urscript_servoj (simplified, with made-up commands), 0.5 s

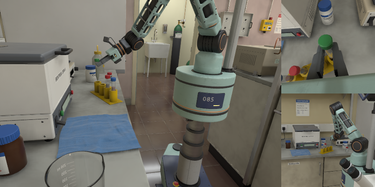R joints 42 41 -41 124 -28 -42 -140, 212 -607 135, 31 -79 -53, -93 -37 0, 15. Torso joints 277. Camera 1068 -389 311, -94 1 -34, -1 100 4
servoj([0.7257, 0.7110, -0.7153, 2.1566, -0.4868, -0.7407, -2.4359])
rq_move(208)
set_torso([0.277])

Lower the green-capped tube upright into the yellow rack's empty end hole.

servoj([0.7286, 0.7476, -0.7100, 2.1541, -0.4627, -0.7692, -2.4406])
rq_move(226)
